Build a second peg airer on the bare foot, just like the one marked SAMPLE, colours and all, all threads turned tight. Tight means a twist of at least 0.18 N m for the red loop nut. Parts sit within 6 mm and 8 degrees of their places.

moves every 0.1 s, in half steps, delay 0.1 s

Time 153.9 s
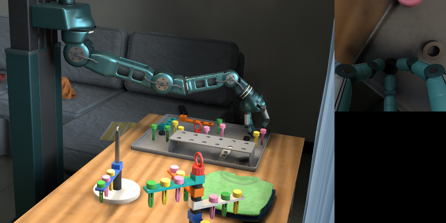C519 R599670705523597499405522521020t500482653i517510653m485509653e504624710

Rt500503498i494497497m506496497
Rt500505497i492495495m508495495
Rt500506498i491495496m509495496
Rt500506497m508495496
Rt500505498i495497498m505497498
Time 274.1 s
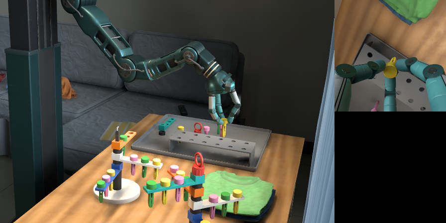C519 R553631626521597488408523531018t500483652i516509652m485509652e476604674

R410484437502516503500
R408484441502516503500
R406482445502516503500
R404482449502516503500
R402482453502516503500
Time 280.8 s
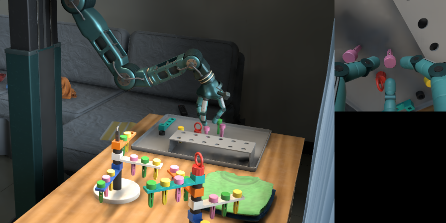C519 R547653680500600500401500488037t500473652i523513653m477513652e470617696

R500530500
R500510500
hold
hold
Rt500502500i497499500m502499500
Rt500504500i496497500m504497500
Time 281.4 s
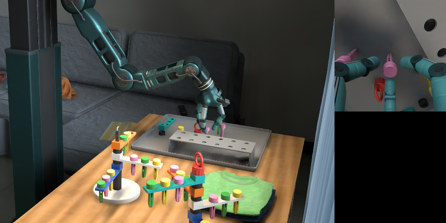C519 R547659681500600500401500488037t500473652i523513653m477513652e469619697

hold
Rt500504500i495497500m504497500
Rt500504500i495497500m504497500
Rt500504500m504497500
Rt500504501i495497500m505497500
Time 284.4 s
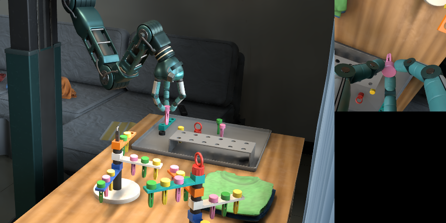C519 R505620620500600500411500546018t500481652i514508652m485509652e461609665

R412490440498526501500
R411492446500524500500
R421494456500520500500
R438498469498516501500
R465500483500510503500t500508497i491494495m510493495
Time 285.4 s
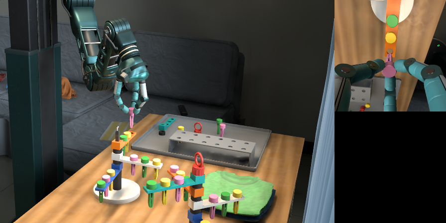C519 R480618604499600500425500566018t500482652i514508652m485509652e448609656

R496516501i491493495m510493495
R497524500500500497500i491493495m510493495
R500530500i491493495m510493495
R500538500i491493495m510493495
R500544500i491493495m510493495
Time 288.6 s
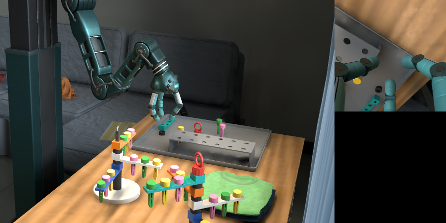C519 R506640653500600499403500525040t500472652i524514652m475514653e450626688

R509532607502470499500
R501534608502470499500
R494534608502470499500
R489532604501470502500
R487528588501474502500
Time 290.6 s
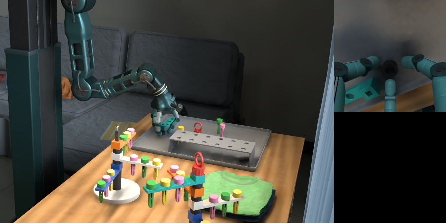C519 R505670696500600500402500482040t500472652i524514652m475514653e427634709

Rt500504500i496498500m505497500
hold
Rt500504500i496498500m505497500
Rt500504500i496497500m505497500
Rt500504500i496498500m505497500
Rt500504500i496497500m505497500
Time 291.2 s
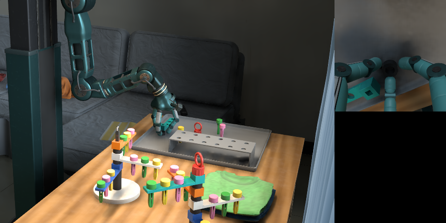C519 R505670696500600500402500482029t500477652i520512652m481511653e427634709

Rt500504501i496497500m505497500
Rt500502500i498499500m501499499
Rt500502499i496498498m505497497
Rt500506497i491495496m509495495
Rt500508496i489493494m512493494
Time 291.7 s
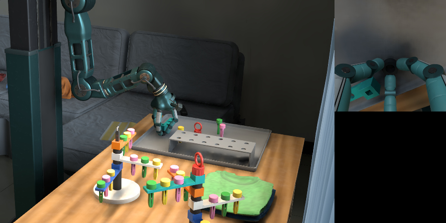C519 R505670696500600500402500482022t500480653i517510653m485509653e427634709

hold
hold
Rm510494495
hold
hold
R505476486500504500500
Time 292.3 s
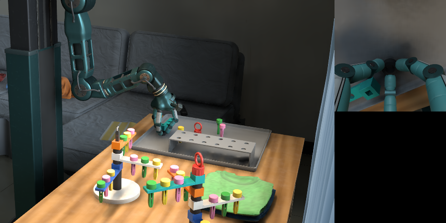C519 R505670696500600500402500482020t500481652i516509652m486508652e427634709

R512454469500508500500
R521442443500516500500
R527442421500522500500
R526442407500526500500
R521444403501526502500
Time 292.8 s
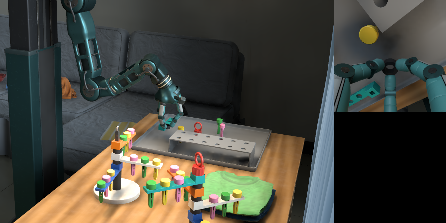C519 R510658683501600500400501495020t500481652i516509652m486508652e437633705

R514444401498526501500
R510446401498526501500
R503450402498524501500
R498450398498524501500
R492452397500524500500
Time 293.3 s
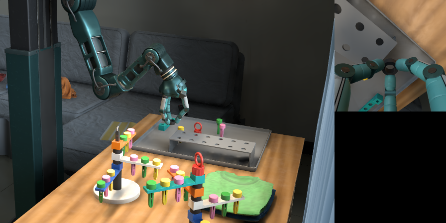C519 R512644656500600500402500519020t500481652i516509652m486508652e451626691

R487454396500524500500
R480458398497524500500
R476460399497524500500
R469460399498524501500
R463462398498522501500
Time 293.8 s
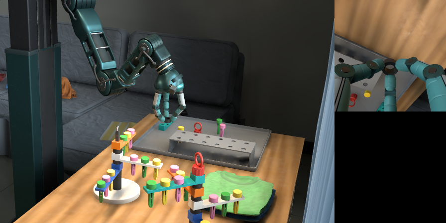C519 R507632629500600500408500540020t500481652i516509652m486508652e457618675

R458464402500522500500
R454466402499522498500
R448468404497522500500
R443470408498522501500
R440470410498522501500
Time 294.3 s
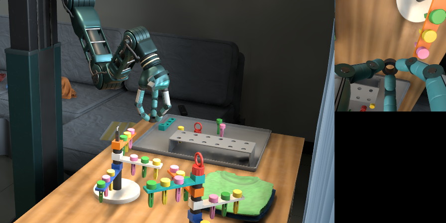C519 R495623602500600500419500558020t500481652i516509652m486508652e455607658

R437470413498522501500
R432472416500522500500
R430474420499520498500
R437478434497516500500
R451482449498514501500t500508496i490493494m509493495
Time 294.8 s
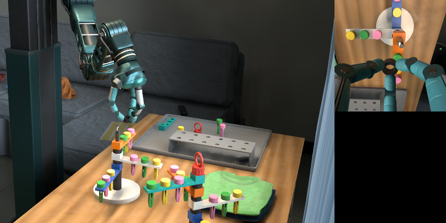C519 R477616580500600500431500573020t500481652i516509652m486508652e447596645

R473490473i491493494m509493495
R491496491i491493494m509493495
Ri491493495m509493495
Ri491493495m509493495
Ri491493495m509493495
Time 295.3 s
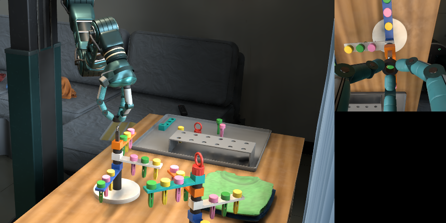C519 R472614575499600500435499576020t500481652i516509652m486508652e444592641

Ri491493495m509493495
R501506502499500498500i491493495m509493495
R500514503498500497500i491493495m509493495
R500522503i491493495m509493495
R500528503i491493495m509493495
R500532500i491493495m509493495
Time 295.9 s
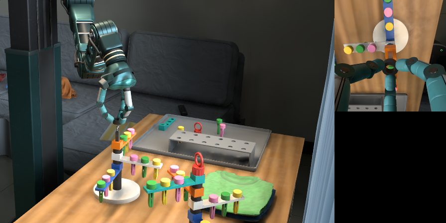C519 R472616575501600499435501576020t500481652i516509652m486508652e443595642

R500534500i491493495m509493495
R500538500i491493495m509493495
R500546500i491493495m509493495
R500542500i491493495m509493495
Ri491493495m509493495
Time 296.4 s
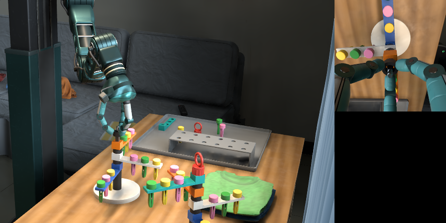C519 R472626575501600499435501576020t500481652i516509652m486508652e443599645

R500504500i491493495m509493495
Ri491493495m509493495
Ri491493495m509493495
Rt500504498i496496498m505496498
R500502500t500501500i499500500m501500500
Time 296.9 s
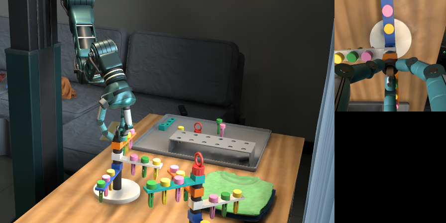C519 R472629575501600499435501576020t500481652i516509652m486508652e442600646

Rt500499500i501500500m499500500
Rt500498500i501501500m499501500
R500498500t500498500i502501500m498501500
R500494500t500497500i502501500
R500480500t500493500i506504500m491505499
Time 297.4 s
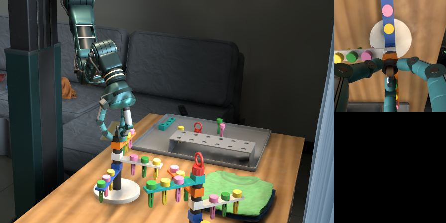C519 R472629575501600499435501576024t500478652i518510652m484509653e442600646

R500462500t500494500
R500448500
R500442500m497502500
R500454500i501501500
R500476500
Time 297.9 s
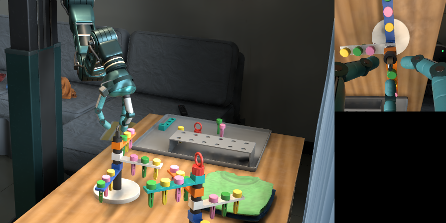C519 R472619575501600499435501576040t500472652i524514652m475514652e443596643

hold
hold
hold
R500496500
R500486500e500486500
R500472500e498472501
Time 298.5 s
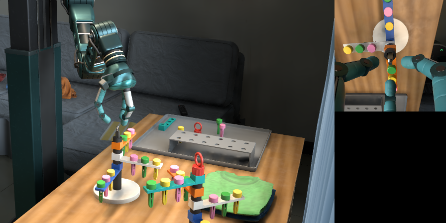C519 R472616575501600499435501576041t500472652i525514652m475514652e444594642

R500460500e500460500
R500450500e500456497
R500452500e500456497
R501458502e500460500
R501462502e498462501
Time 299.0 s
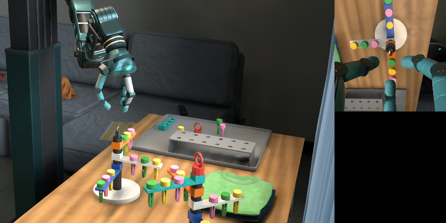C519 R472605575501600499435501576041t500472652i525514652m475514652e444584641

R500460500e498460501
R500458500e498458501
R500458500e498458501
R500460500e498460501
R500460500e498460501
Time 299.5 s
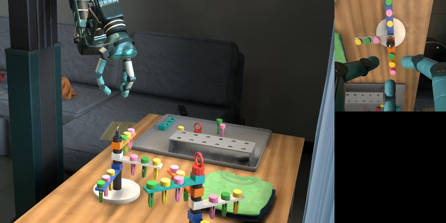C519 R472594575501600499435501576041t500472652i525514652m475514652e444573642

R500462500e498462501
R500472500e498468504
R498486501e498482504
hold
R500500500
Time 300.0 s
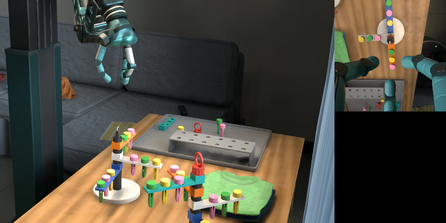C519 R472586575501600499435501576041t500472652i525514652m475514652e443564642

hold
hold
R520508518499490498500
R540518538499478498500
R558528557500468500500
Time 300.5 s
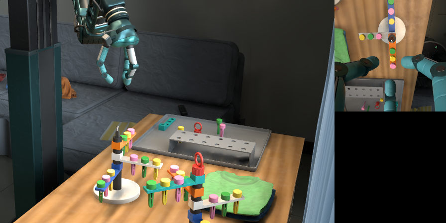C519 R475588578501600499431502572041t500472652i525514652m475514652e444565643

R566534568500460500500
R570538576500456500500
R566538578500458500500
R562538579500458500500
R558540579500456500500
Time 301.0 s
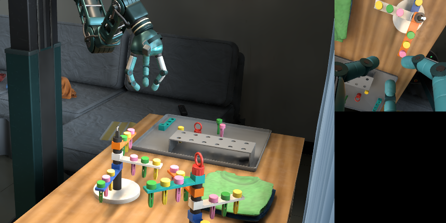C519 R492597596501600499410502543041t500472652i525514652m475514652e450575653

R555540583500454500500
R551540587500454500500
R547540589500454500500
R543540590502454499500
R540542592502454499500
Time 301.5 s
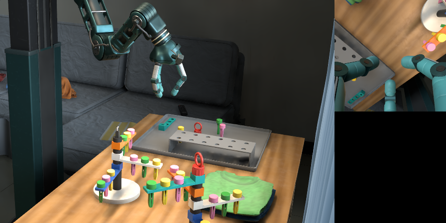C519 R506608619502600498400502501041t500472652i525514652m475514652e454583665

R535542593499454498500
R529542595499452498500
R525542596500452500500
R520544596500450500500
R516544597500450500500
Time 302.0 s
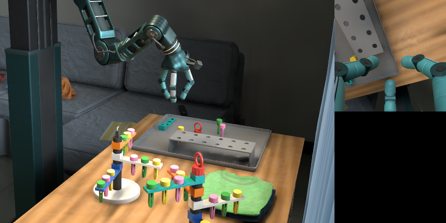C519 R515619644503600498409502458041t500472652i525514652m475514652e454590678

R510544596500450500500
R506546597500450500500
R500546596500448500500
R496546597500448500500
R490548596500446500500
